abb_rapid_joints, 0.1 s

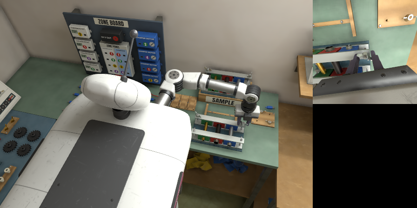R joints 3 96 91 93 84 89 77, 593 -412 932, 0 0 -100, 12 -99 0, 35. Torso joints 643. Base. Camera -246 -286 2034, 60 24 -76, 29 -95 -8
MoveAbsJ [2.5,95.8,90.9,93.4,84.0,88.9,77.0], vmax, fine, tool0;
g_MoveTo 34.6;
Set_torso [642.7];
Set_base [0.0,0.0,0.0];

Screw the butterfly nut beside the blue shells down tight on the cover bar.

MoveAbsJ [2.6,95.7,90.8,93.8,84.7,88.8,85.0], vmax, fine, tool0;
g_MoveTo 24.6;
